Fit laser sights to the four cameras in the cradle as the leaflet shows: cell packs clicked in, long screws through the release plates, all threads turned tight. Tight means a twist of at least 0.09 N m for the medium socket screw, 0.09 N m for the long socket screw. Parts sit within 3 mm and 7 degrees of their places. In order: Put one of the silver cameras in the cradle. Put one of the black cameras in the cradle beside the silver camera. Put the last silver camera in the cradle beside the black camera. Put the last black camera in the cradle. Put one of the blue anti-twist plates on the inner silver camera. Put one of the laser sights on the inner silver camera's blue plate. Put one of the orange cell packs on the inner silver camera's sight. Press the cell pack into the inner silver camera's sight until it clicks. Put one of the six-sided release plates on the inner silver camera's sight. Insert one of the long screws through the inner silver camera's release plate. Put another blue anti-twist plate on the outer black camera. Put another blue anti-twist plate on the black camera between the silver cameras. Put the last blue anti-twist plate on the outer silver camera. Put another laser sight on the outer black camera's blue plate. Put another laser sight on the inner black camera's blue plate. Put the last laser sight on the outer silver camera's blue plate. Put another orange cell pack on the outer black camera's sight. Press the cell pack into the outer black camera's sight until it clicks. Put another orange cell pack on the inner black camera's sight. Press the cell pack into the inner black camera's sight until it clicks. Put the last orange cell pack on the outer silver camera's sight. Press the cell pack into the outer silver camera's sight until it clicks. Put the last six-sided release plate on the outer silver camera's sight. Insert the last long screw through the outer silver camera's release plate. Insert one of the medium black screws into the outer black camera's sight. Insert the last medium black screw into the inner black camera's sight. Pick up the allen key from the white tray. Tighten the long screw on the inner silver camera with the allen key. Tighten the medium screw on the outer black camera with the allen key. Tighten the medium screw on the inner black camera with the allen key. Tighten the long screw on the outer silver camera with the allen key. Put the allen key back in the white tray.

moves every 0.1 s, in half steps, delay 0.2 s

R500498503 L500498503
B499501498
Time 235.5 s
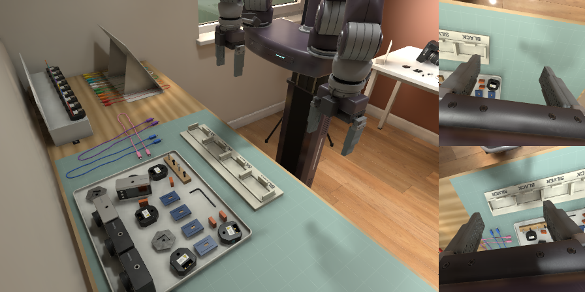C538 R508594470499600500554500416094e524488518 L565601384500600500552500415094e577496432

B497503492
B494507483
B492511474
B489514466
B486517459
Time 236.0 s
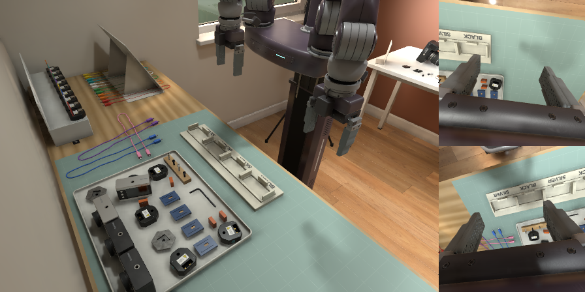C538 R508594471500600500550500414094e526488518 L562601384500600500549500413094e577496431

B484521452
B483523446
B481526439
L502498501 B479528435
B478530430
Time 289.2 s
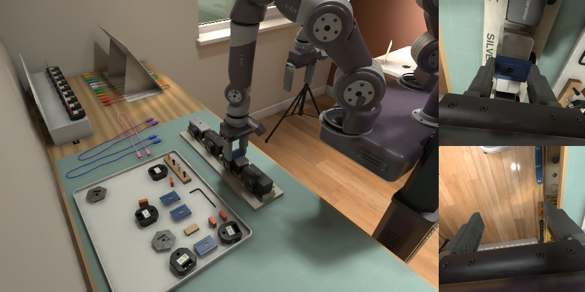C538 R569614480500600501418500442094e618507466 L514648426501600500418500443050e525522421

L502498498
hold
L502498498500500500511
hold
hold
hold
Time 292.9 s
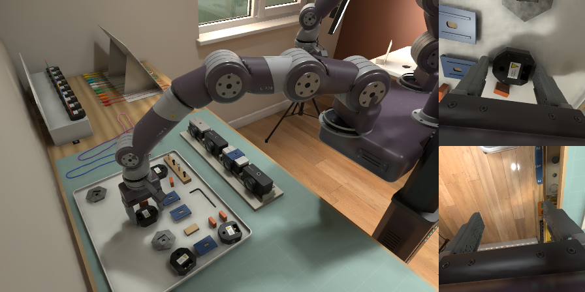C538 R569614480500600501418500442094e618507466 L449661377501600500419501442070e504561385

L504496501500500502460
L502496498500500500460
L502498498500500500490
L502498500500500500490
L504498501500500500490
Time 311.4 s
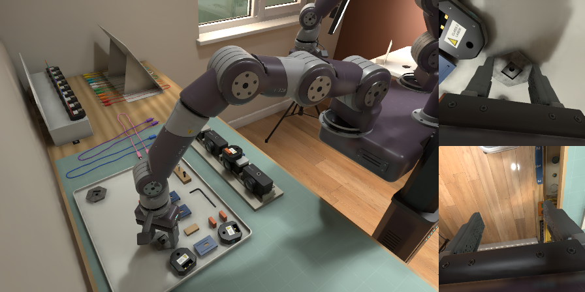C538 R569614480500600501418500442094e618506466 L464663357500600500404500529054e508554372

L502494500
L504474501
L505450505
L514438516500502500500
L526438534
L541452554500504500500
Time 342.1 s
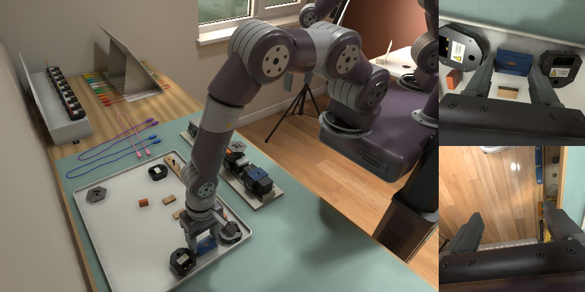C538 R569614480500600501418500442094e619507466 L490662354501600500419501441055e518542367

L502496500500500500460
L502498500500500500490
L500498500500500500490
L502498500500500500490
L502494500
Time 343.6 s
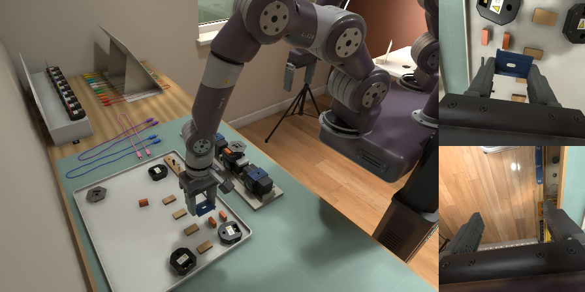C538 R569614480500600501418500442094e619507466 L488648376500600500419500442050e520529382

L492484620502502500500
L492484618
L492484620
L492484620
L492482620
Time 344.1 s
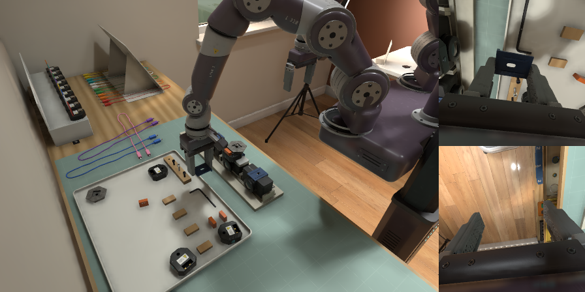C538 R569614480500600501418500442094e619507466 L486644409500600499418499443050e519525404

L492482620502502500500
L492484620
L492484620
L493484616
L491484612504502501500
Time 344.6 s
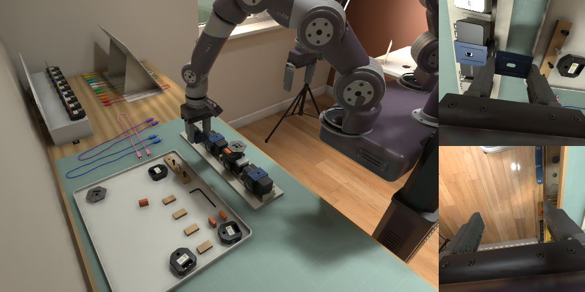C538 R569614480500600501418500442094e619507466 L484640442500600499418499443050e522527424

L493486598
L495492582
L498510562
L498526546
L499532526
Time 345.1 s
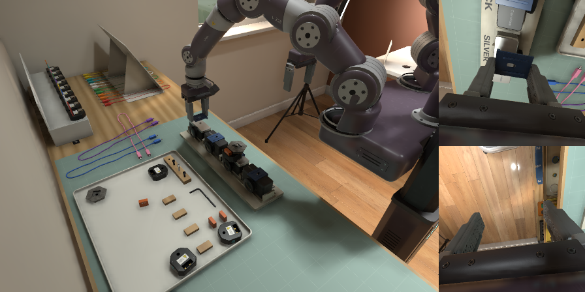C538 R569614480500600501418500442094e619507466 L482637469500600500417500444050e524533438

L501530510
L502518500500500500500
L504504499
hold
hold
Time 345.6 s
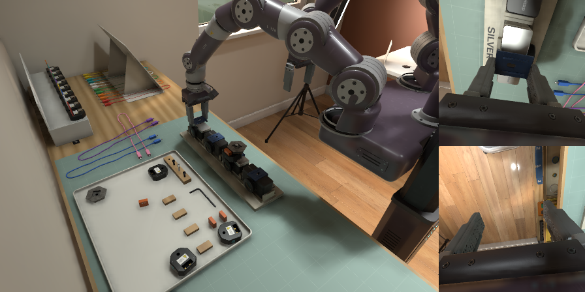C538 R569614480500600501418500442094e619507466 L481644474500600500417500444050e522540443

L504502499
L504506499
L504510501500498500500
L502512500
L502510498
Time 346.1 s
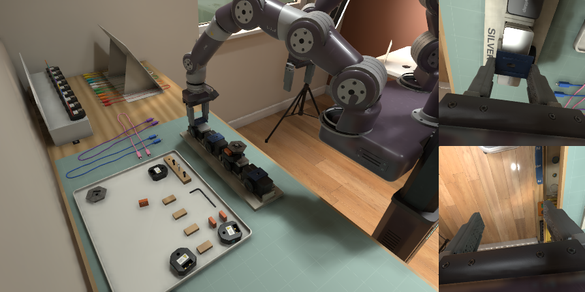C538 R569614480500600501418500442094e619507466 L482646474500600500417500444050e522541443

L500506498
hold
hold
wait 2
L504500499500500500511
hold
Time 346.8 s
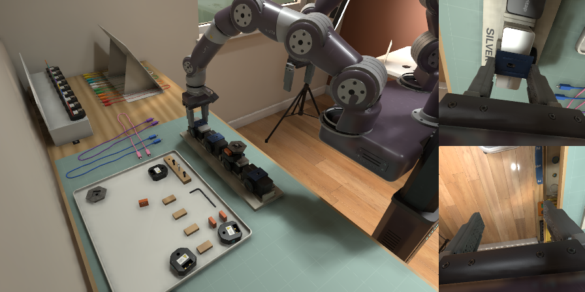C538 R569614480500600501418500442094e619507466 L481648474500600500418500443050e522543443

hold
hold
L502484498
L500460498500498500500
L494452485500488500500
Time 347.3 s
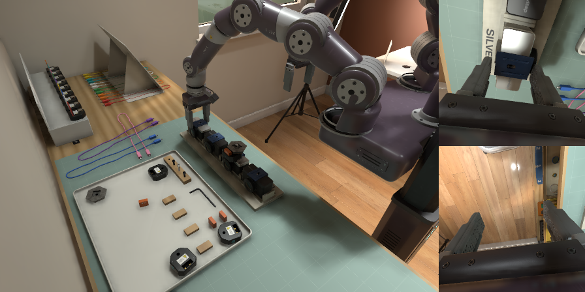C538 R569614480500600501418500442094e619507466 L481648473500600500418500443061e522543443

L482460465500472500500
L471480446500454500500
L459500426500438500500
L449512410500426500506
L445518400500418500500
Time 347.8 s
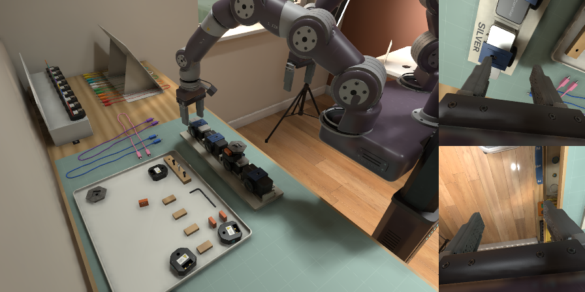C538 R569614480500600500418500442094e619507466 L476639464500600501436501423061e521537437

L443520396498414500500
L443518398498414502500
L447516400498418502500
L450514407498422502500
L458516424500436502500
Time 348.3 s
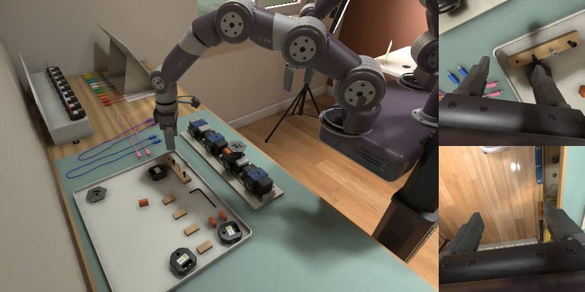C538 R569614480500600500418500442094e619507466 L460645437501600500511500401067e511542422

L468524439500450502500
L481528461498468502500
L492532483498484502500
L499526496
hold
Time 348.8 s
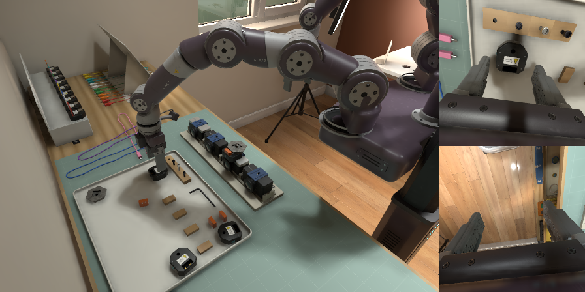C538 R569614480500600501418500442094e619507466 L450652420501600500556500417067e505553411

hold
hold
hold
L502516502502500500500
L502532502
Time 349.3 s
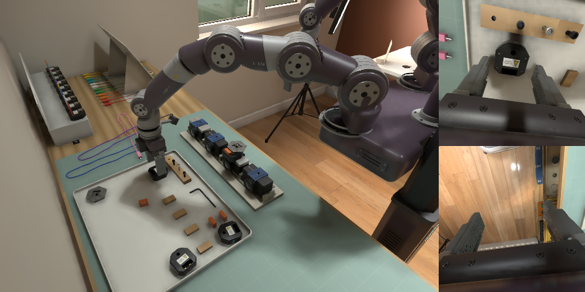C538 R569614480500600501418500442094e619507466 L450655420500600500557500418067e505556411

L502534500
L502528500
L502514500
L504502501500498500460
L504496501500498500460
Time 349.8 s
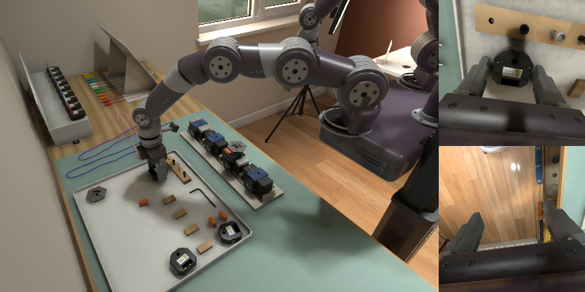C538 R569614480500600501418500442094e619507466 L449662420500600500557500418067e503562411

L502496500500500500460
L502498498500500500490
L502498498500500502490
L502496500500500502490
L504492501
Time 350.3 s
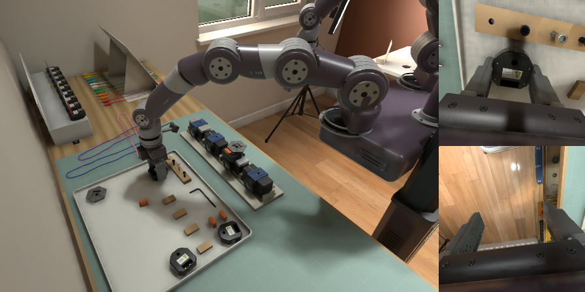C538 R569614480500600501418500442094e619507466 L449663420500600500558500418055e503563411

L504474499
L504450499
L508428499
L519420496
L540428489
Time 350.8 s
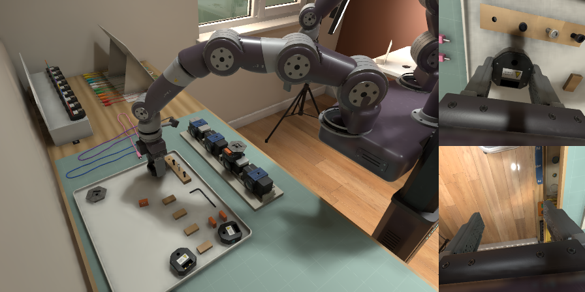C538 R569614480500600501418500442094e619507466 L450655420499600500558501418055e504557411

L563444484
L586458479500500498500
L602470475
L613474473
L617472471
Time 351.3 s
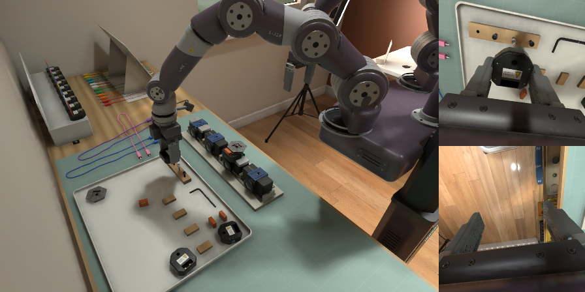C538 R569614480500600500418500442094e619507466 L465640416499600501557501418055e513535409

L621472470
Re500502500 L621472470e551438483
L621472470500502498500e555444483
L619474470
L609476472
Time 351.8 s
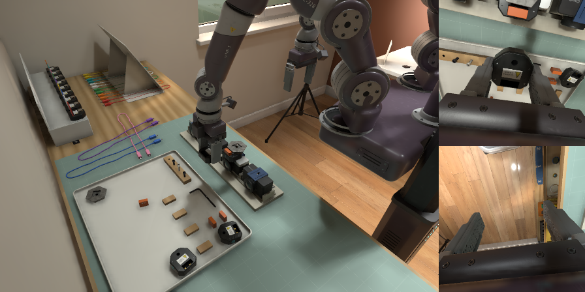C538 R569613480500600500418500442094e619508466 L497633408499600501557501418055e528516405

L596480477
L583498481
L569518483
L544536488
L523548495498500498500
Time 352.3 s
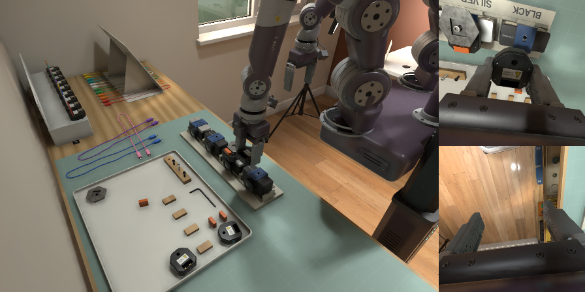C538 R570613480500600500418500442094e619508466 L523630402499600501557501418055e542506401

Re500498500 L510546499e474542501
Re500496500 L504534501e496536499
L504516501e500516498
Le498502498
hold
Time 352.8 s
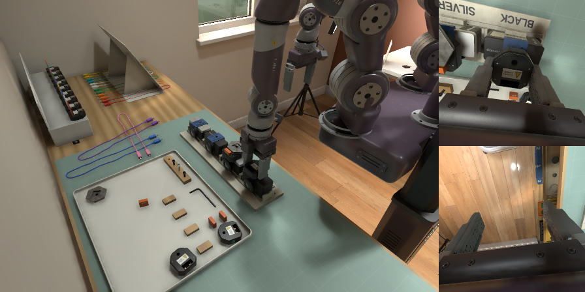C538 R569614480500600501418500442094e619508466 L527642401501600500557500418055e537515400

hold
hold
hold
L500504500
L500510500
L500510500
